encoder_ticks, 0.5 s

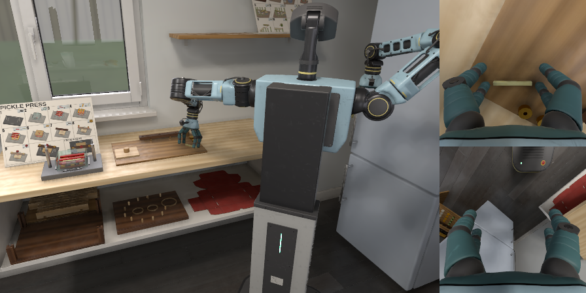R joints -7 136 28 126 -43 76 134, 348 -218 317, 0 0 -100, 0 100 0, 112, tips 19 -66 131, 19 66 131, -19 66 131, -19 -66 131. L joints 101 95 -124 84 -94 79 69, 291 603 36, -23 5 -97, 22 98 0, 83, tips 18 50 131, 19 -49 131, -19 -49 131, -19 49 131. Torso joints 750. Base. Camera -1074 -136 656, 85 35 -38, 38 -92 1
1974,3600,2365,3481,1562,2911,3577,112,19,-66,131,19,66,131,-19,66,131,-19,-66,131,3194,3129,633,3008,978,2948,2828,83,18,50,131,19,-49,131,-19,-49,131,-19,49,131,750,0,0,2048

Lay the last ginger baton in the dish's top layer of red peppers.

1972,3601,2366,3480,1562,2911,3577,112,19,-66,131,19,66,131,-19,66,131,-19,-66,131,3182,3119,622,3000,986,2925,2829,82,18,47,131,19,-47,131,-19,-47,131,-19,48,131,750,0,0,2048
